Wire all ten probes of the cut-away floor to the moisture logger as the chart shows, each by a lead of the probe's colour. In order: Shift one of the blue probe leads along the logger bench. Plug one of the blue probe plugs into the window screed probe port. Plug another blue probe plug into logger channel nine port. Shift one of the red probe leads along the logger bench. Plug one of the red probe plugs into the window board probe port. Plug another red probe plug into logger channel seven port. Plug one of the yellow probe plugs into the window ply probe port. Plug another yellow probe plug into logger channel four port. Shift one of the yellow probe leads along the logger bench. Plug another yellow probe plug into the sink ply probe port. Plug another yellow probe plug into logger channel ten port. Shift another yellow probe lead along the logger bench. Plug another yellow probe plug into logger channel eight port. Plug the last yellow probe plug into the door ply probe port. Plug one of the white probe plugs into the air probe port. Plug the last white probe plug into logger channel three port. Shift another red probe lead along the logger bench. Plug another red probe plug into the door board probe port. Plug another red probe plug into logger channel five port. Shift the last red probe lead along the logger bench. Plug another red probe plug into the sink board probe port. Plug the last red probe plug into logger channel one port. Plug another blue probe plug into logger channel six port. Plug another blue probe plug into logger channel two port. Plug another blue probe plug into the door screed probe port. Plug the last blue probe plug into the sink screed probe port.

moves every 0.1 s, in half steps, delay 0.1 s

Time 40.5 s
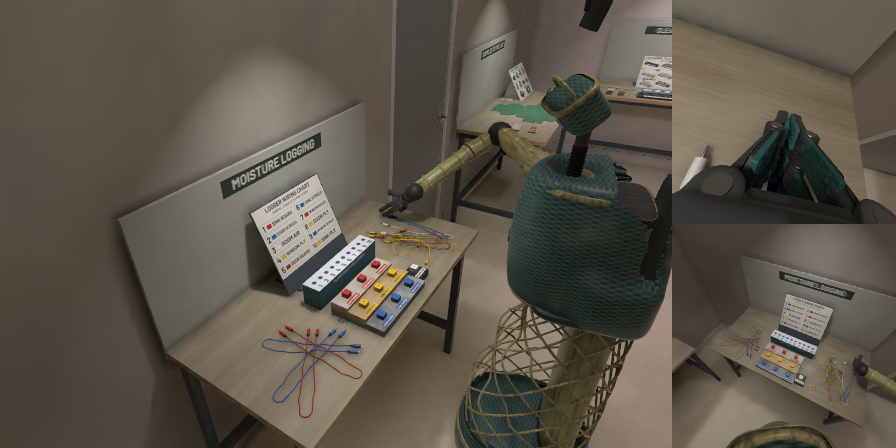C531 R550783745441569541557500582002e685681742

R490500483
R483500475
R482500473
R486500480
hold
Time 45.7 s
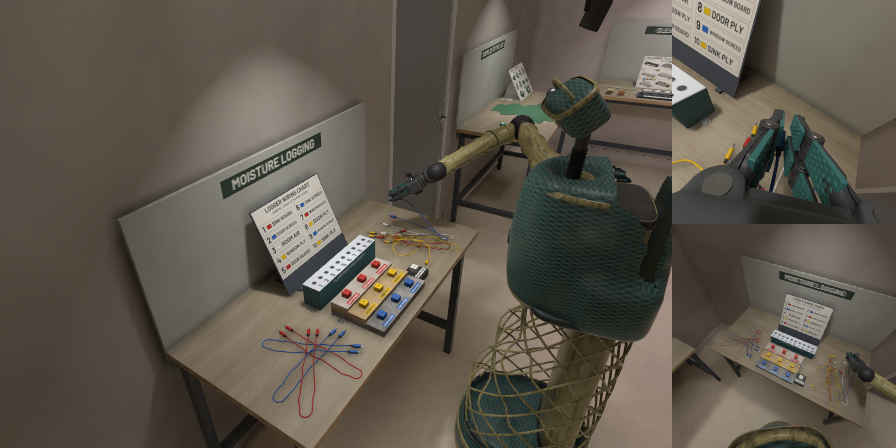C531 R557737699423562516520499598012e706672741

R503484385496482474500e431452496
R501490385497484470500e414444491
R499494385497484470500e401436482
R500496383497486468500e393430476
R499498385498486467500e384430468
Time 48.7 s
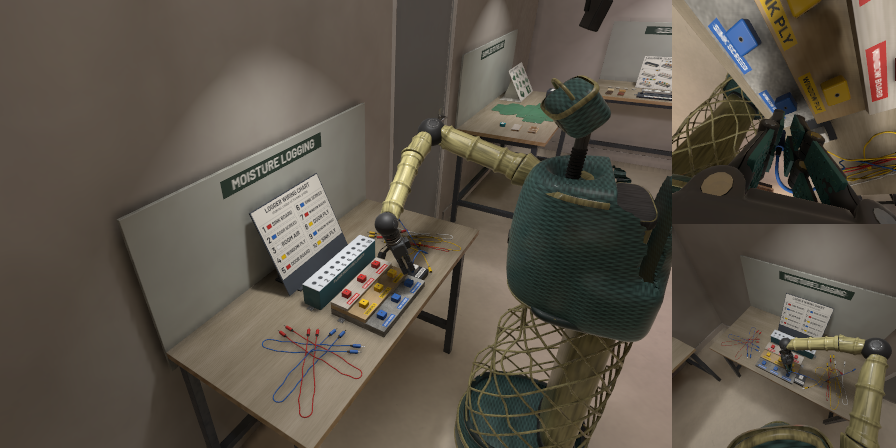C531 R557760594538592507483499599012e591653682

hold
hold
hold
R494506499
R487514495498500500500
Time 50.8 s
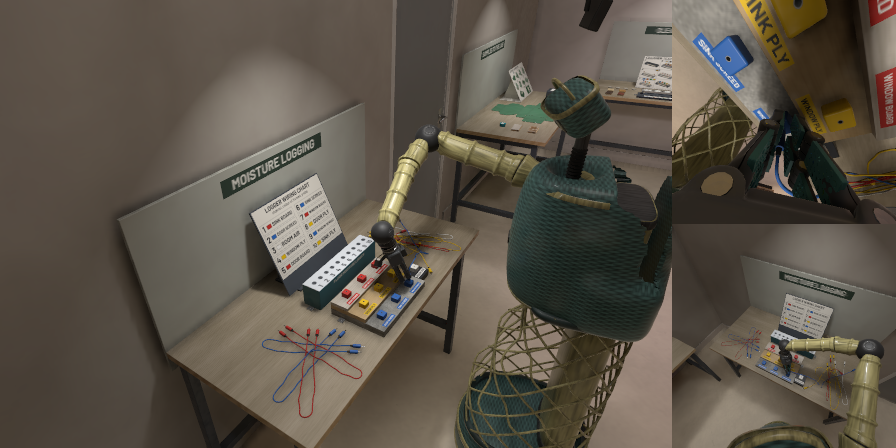C531 R554770593539592506483500599012e588660680

R500518500
R500522500
R500522500
R500518500
hold
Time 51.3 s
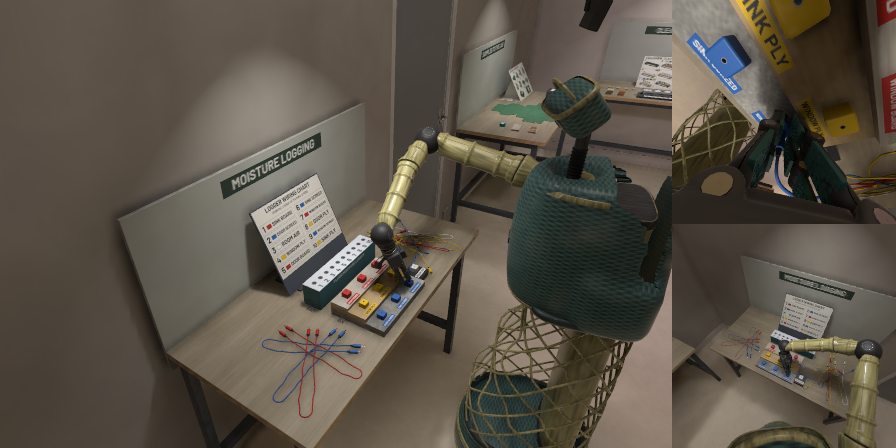C531 R554771593539592507483500599012e587661679

hold
R500506500
R500498500
R500496500
R500496500500500500515
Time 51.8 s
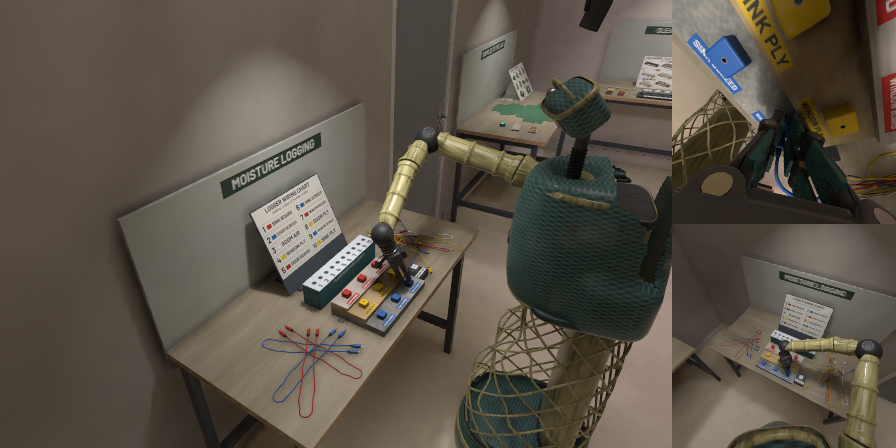C531 R554771593538592506483500599012e588661680

hold
R498498500500500500500
hold
R500496500
R496478499
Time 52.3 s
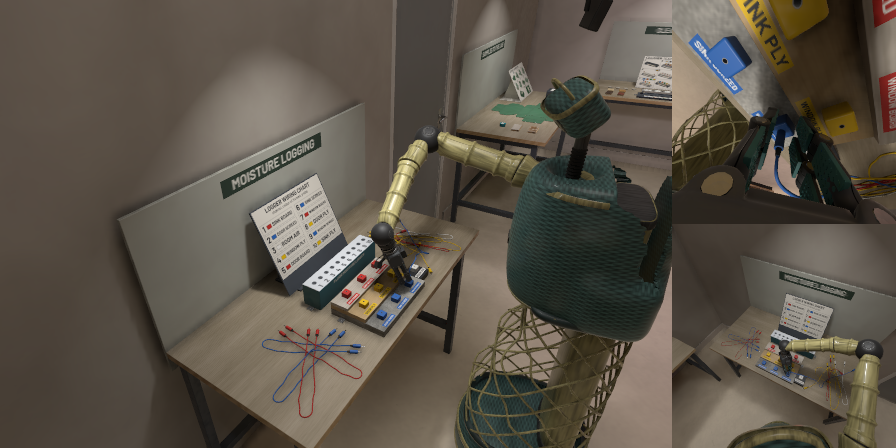C531 R554771593538592506483500599027e588660680

R491456502500502502500
R487428509498508508500
R489410520498518516500
R492402531499526522500
R498406541498530526540e574426559
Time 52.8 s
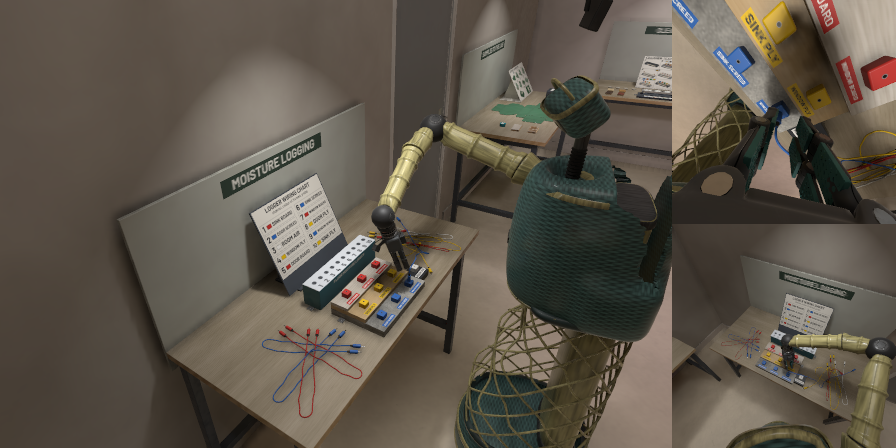C531 R551751597528596501496500600027e597646687

R500412551499532529540e583432563
R503422563501532529540e590438563
R506436578504532528531
R507450588506532528500
R508464595508534527500
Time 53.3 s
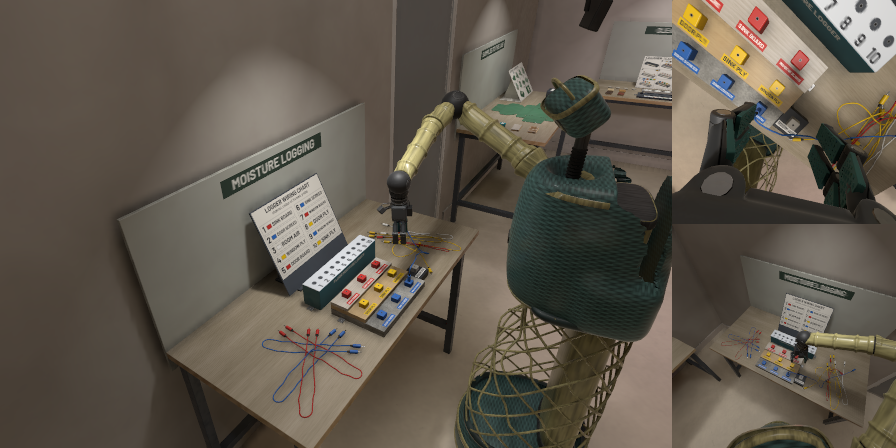C531 R552731616500600499526501597079e623629704

R509472599510534527500
R508478601514534528500e587474542
R510482603516534529500
R510486603518536527500
R510490603519536525500
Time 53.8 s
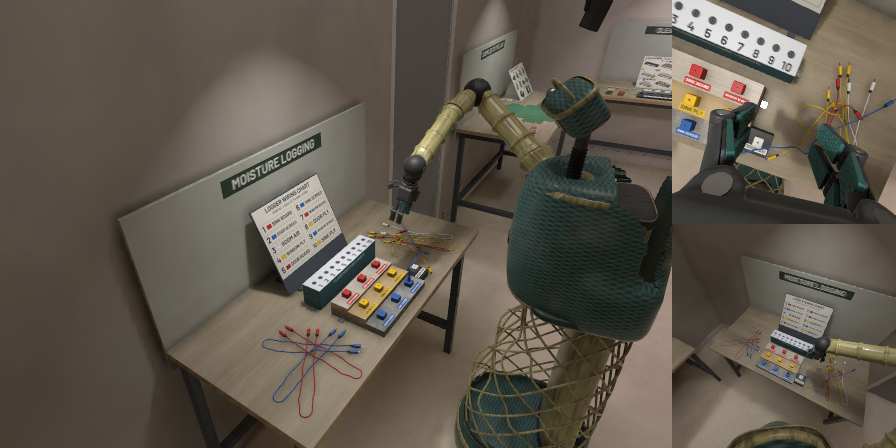C531 R556725644476596515556501583079e647622714

R510494603522536526500e551492519
R509498605525538525500
R509506605525538523500
R507510607528538521500
R508518603533540518500
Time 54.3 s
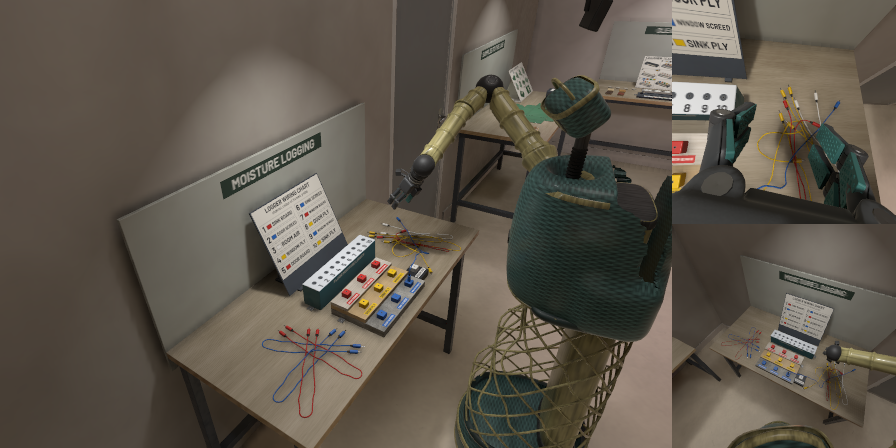C531 R559726673466583545581501559079e658621718

R508528601533540516500
R505540596536540515500
R504550592536540513500e429530487
R503564583536540511500
R501572572535540508500
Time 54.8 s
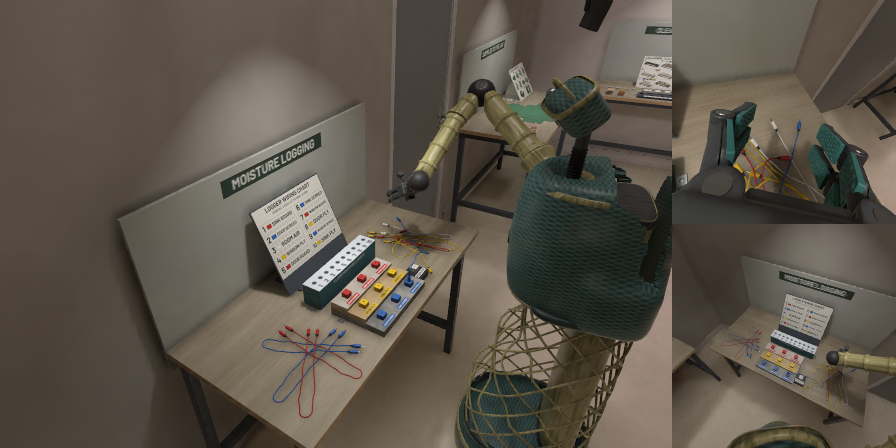C531 R561737699480560578597501525079e644628716

R500574558534536504500
R500570543530530503500
R499558529522522501500
R500544516516516500500
R501522506509510498500
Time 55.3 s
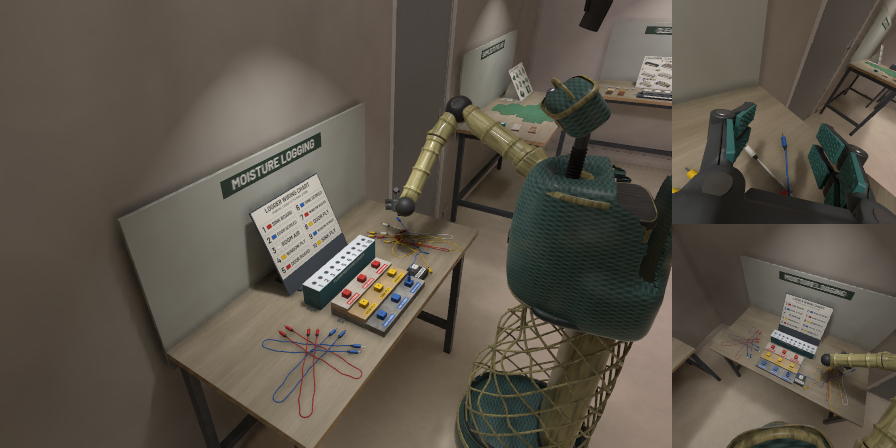C531 R562754711500539592600501500079e623642711

hold
R500500498
hold
hold
hold
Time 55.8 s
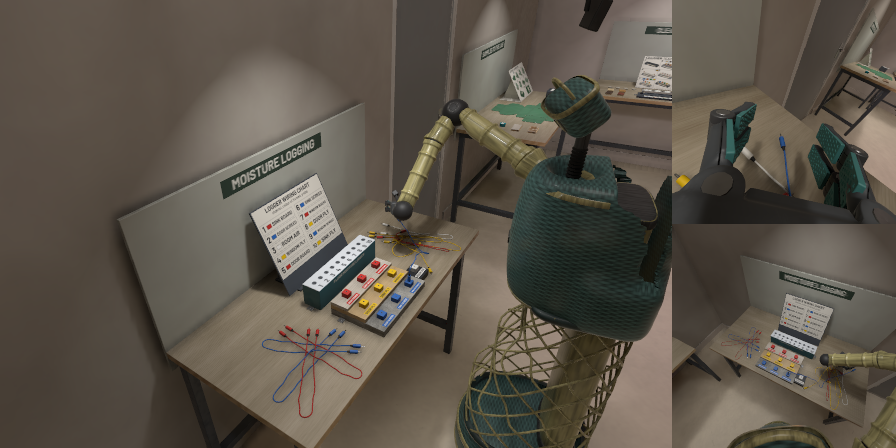C531 R562755711502538592600500498079e622643710

hold
R498500500
hold
hold
hold
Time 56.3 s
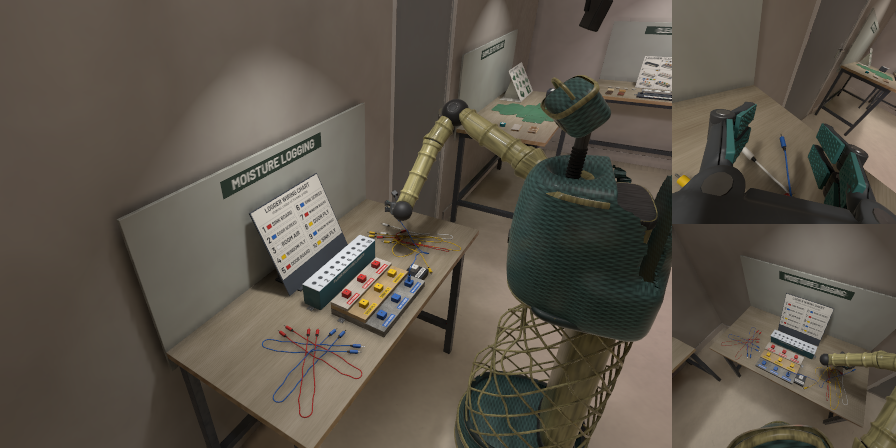C531 R561755711502538592600500498079e622643710

hold
R506516510502494500460
R509534523502488500460
R513540538500484500460
R517536547500480500461
R519532550500476502500
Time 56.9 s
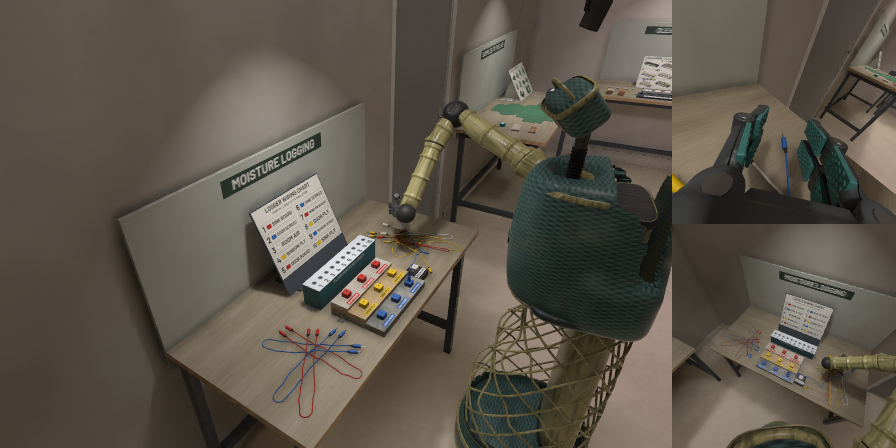C531 R564762717493538592600500507032e625646714

R519530550500476502500
R519532550502478500500
R518538545502480500500e526510521
R513548532500484500500e509520513
R506554516500490500500
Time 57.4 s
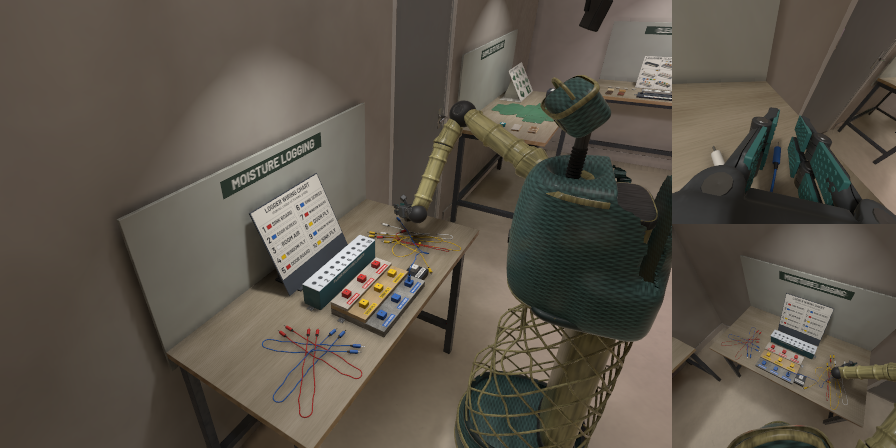C531 R569772730475537589596500527024e633649720

R503550505
R500542502
R500528500
R500518498
R500508498
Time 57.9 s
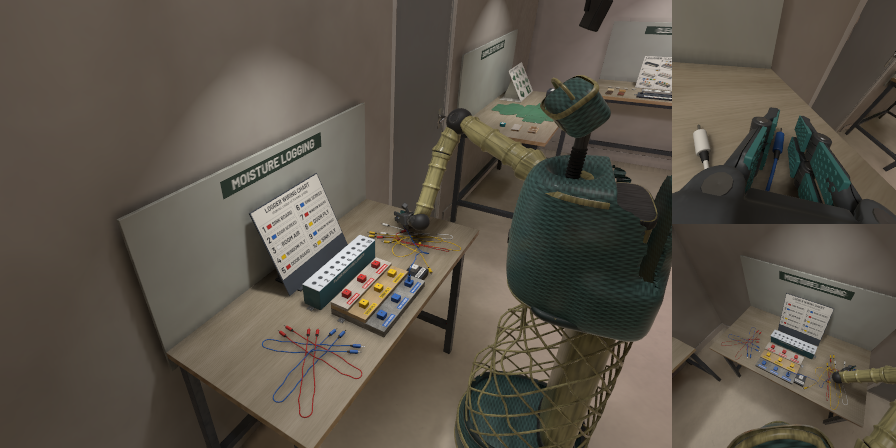C531 R569783732472537589595500530024e629657720

hold
R500506498498500500476
hold
hold
hold
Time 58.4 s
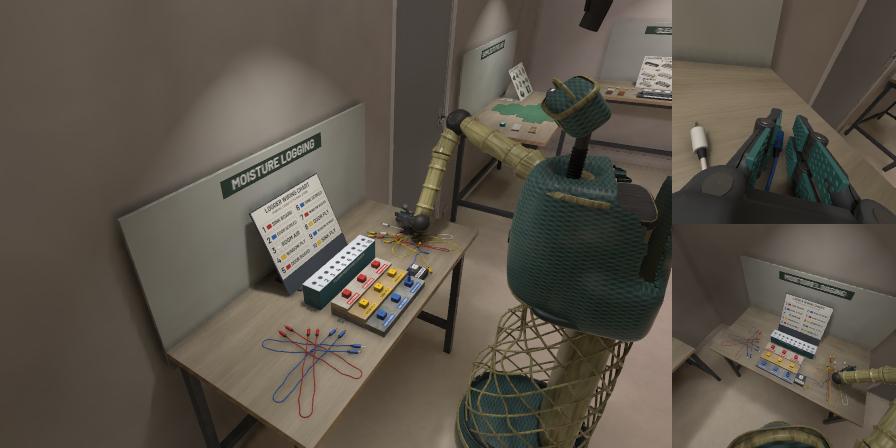C531 R570783732472536589595500530012e629657720

hold
hold
hold
hold
R497482497
R495456497496498501500
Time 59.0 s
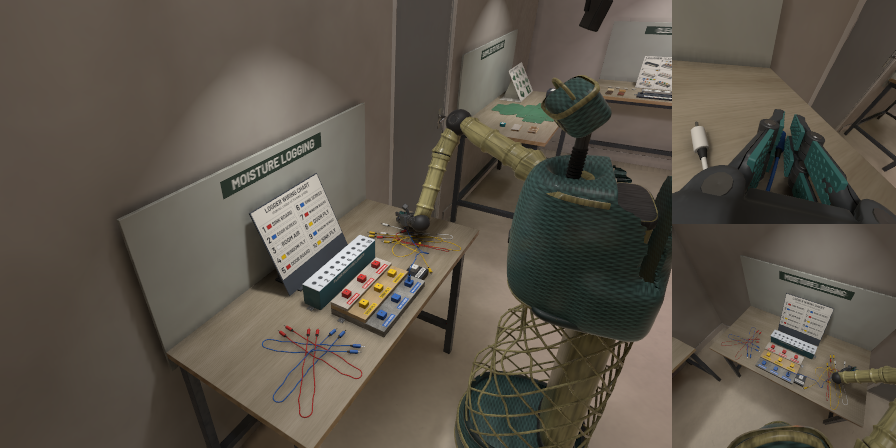C531 R569782731472537589595500530012e630656720

R495426497488490497500e554424507
R496410493482482491500
R490404489474476488500e624416530
R486408488471472485500e659452549
R481412485471468485500e656468542
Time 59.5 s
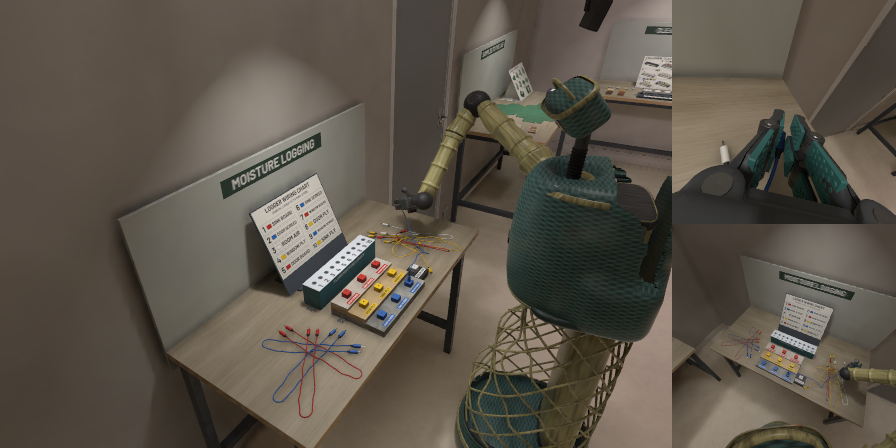C531 R567759729462555574589499546012e657637726

R474410473469466482500e617450510
R462412454468464478500
R447426431467462474500
R438444417470462470500
R434462414475464469500e452442451
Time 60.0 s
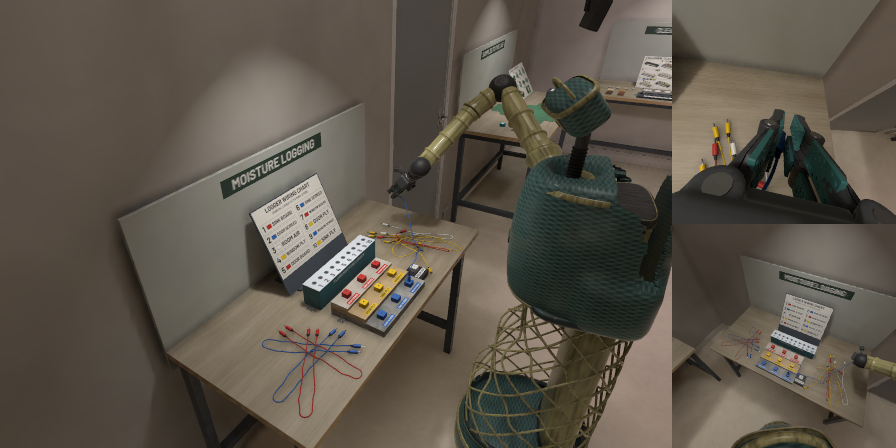C531 R555739716458581540569500573012e670618720

R436476415477466470500e451490480
R438488415477466470500e440516492
R437496413477464468500
R434500406482464465500
R435504402484466465500
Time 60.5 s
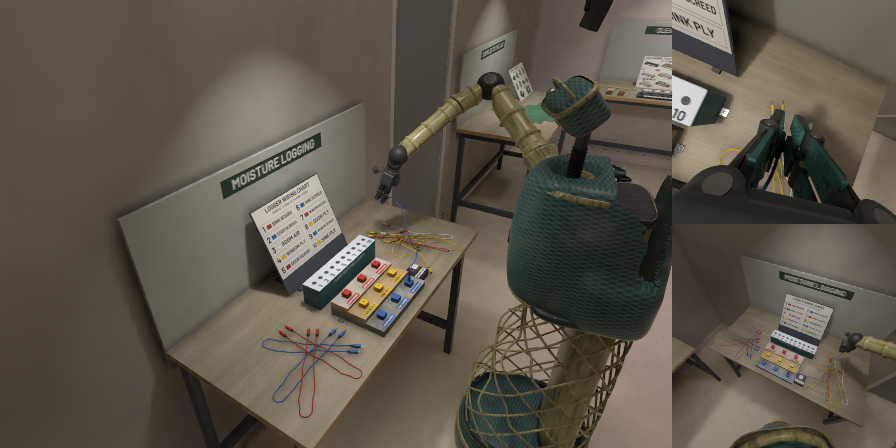C531 R538736693477597511542499591012e652619715

R437508402486466466500
R440510407488466464500
R442514408492466463500
R443518404494468464500
R444520402496468464500
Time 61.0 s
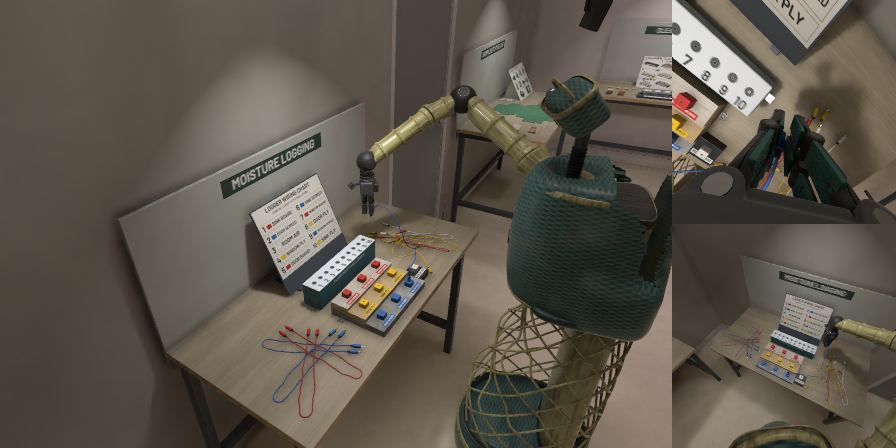C531 R521739668510600499511500599012e620630702

R448524407500468467500
R456530419501472469500
R463532433502476474500
R474532453503482480500
R486528472503488488500
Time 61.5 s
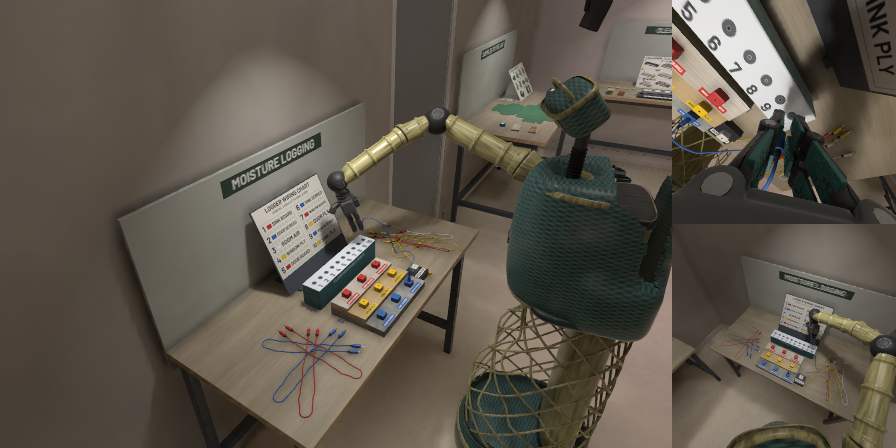C531 R509747648536593504487500599012e593644681

R495514488501494494500
hold
hold
hold
hold
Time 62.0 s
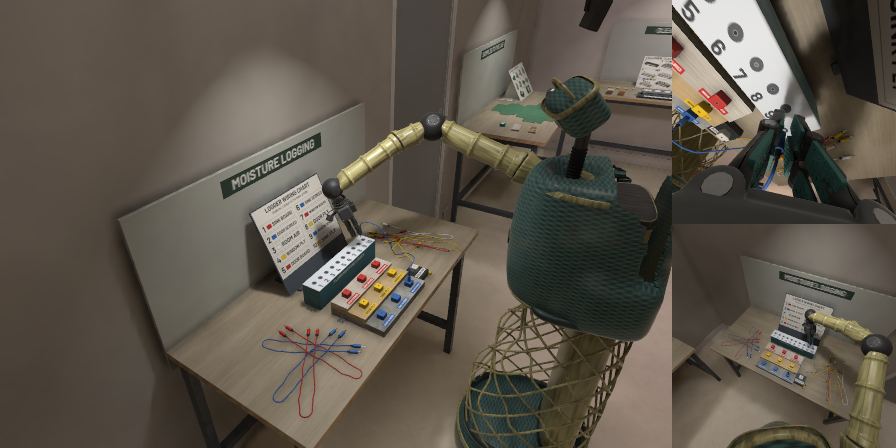C531 R508748646538592506484500599012e591646678

hold
hold
R497508497
R491516496500500502500
R489520495
R488522497
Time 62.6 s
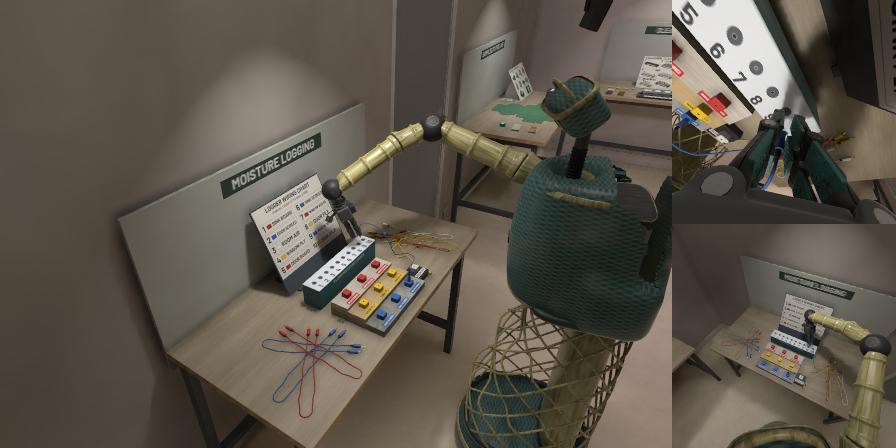C531 R507751646538592506484500599012e589648677

R492520498
R498516500
R500512500
R502508500
R502508500
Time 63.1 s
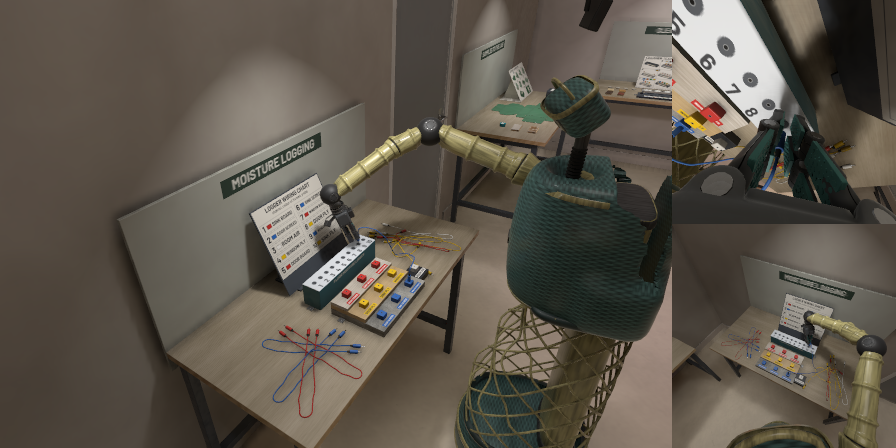C531 R506755646537593506484500599012e588651677

R500508498
hold
R500500500
hold
hold
hold
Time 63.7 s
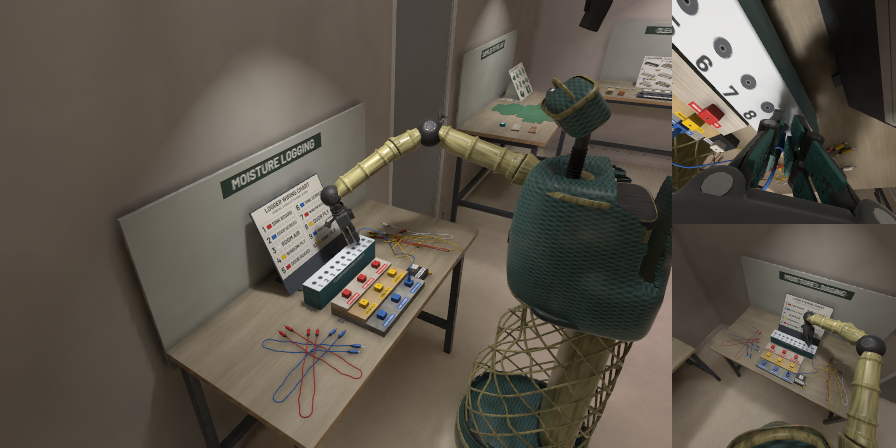C531 R506757646538593506484501599012e588652677

R500504500
R500510500
R500514500
R500516500
R502516500
R502516500
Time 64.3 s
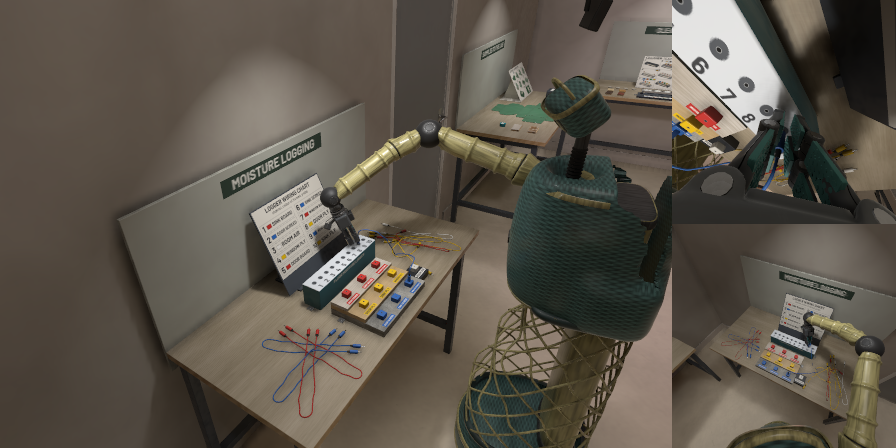C531 R506758645538592506484501599012e587653676

R502520500
R502522500
hold
hold
hold
R500506500
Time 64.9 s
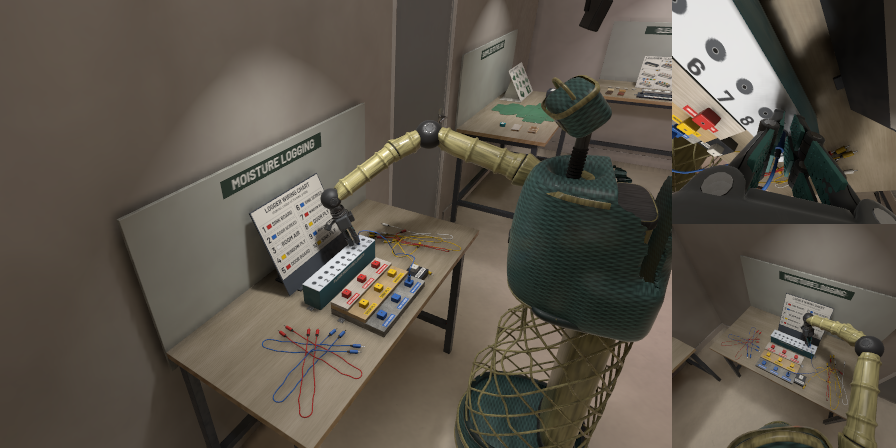C531 R506760645537593506484500599012e587654676

R500500500
R500498500
R500498500500500500515
hold
R500498500
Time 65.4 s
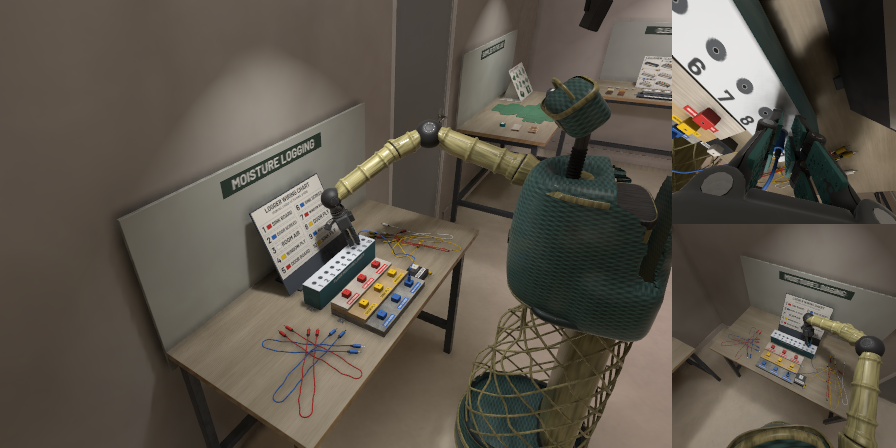C531 R506759646537593506484500599027e587653677

hold
R500496500
R496480499
R492460498
R489436495499500504500
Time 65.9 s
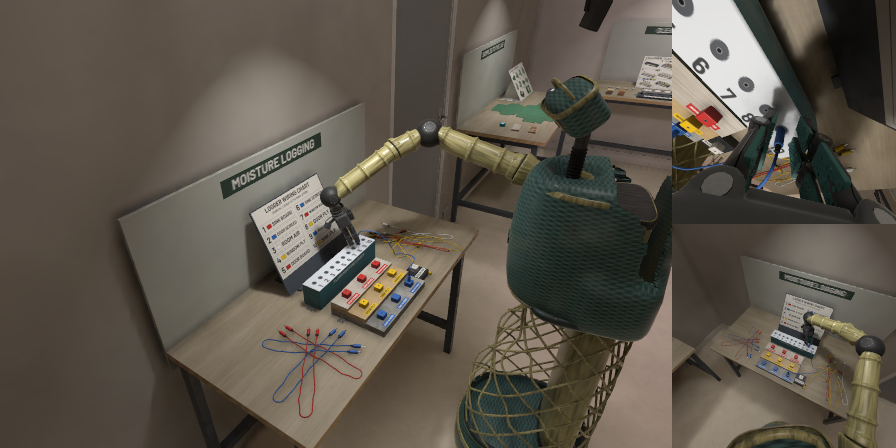C531 R505755646537593506484500599027e588651676

R487420495498500508500
R490410498500500510500e524444504
R496412499499500512525e529440507
R498416500497500512500
R498426500497500512500
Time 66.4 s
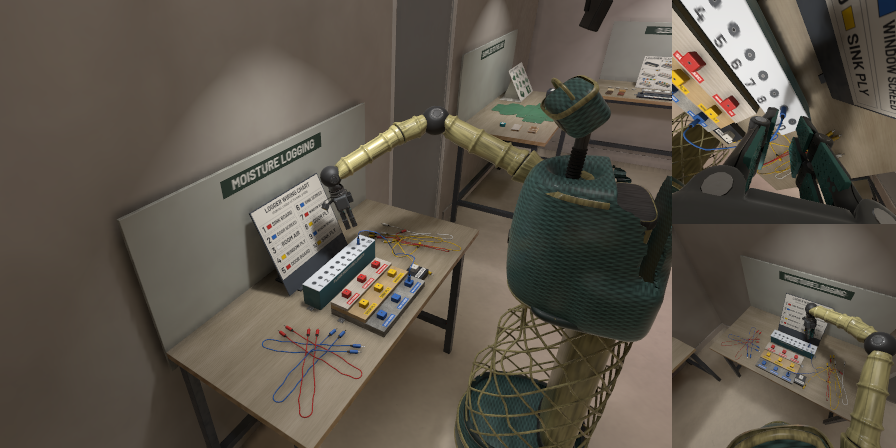C531 R503732645528596505484500599041e595637678

R496444499498500510500
R496462499499500506500
R497482497
hold
hold
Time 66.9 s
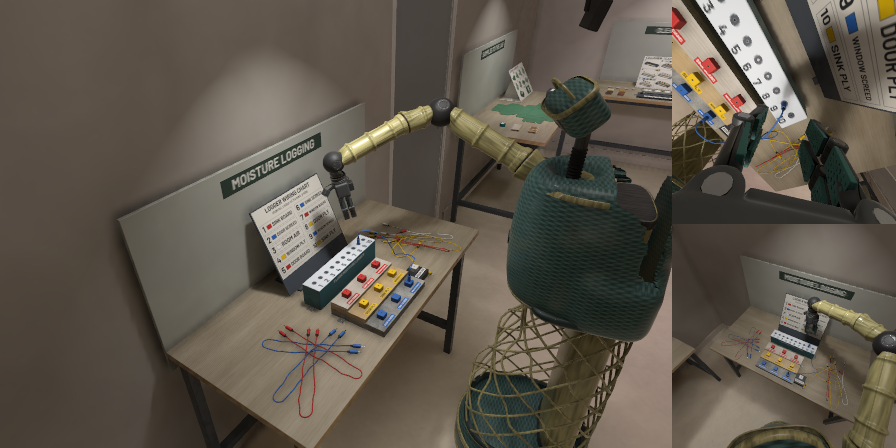C531 R502723645523597504484500599052e598632679

hold
hold
hold
B496500500
R500500500 B483500500
B469500500
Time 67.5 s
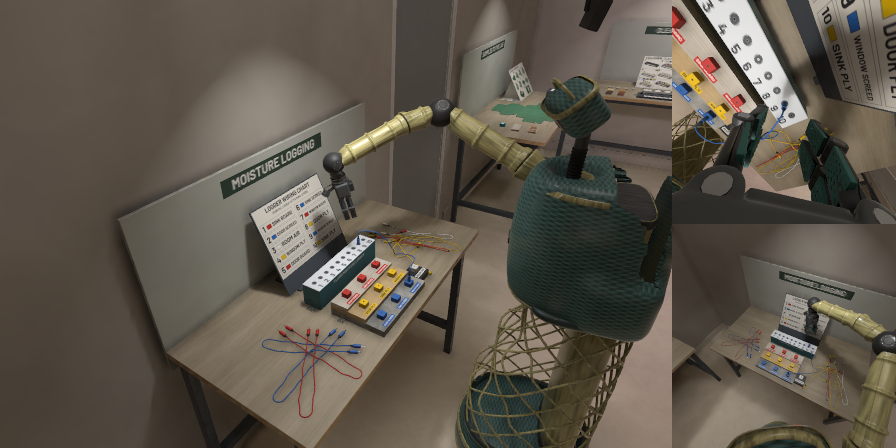C531 R503724644524597503484500599052e601632678

B459500501
B457500501
B463500501
B477500500
hold
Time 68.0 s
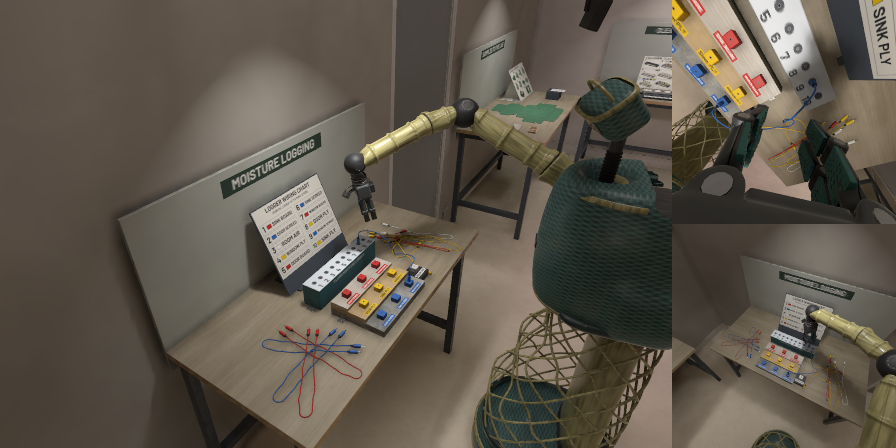C531 R523722635522597504484500599052e618632670

hold
hold
hold
hold
hold
